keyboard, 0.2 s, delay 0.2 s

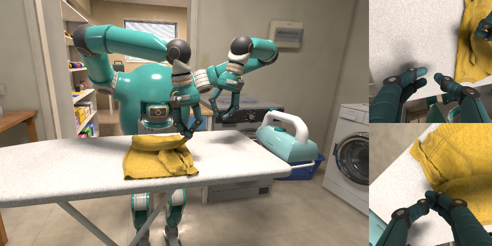R 21 203 597, 17 99 3, -93 15 34, 0, tips 0 1 143, 12 -2 144, -12 4 147. L 132 170 718, -24 97 -4, -96 -24 -15, 12, tips 0 15 145, 12 -14 146, -12 -14 146. Camera 1165, 1 28 96, 100 -2 0

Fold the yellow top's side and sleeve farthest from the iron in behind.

R> d10 f5 k1 j1
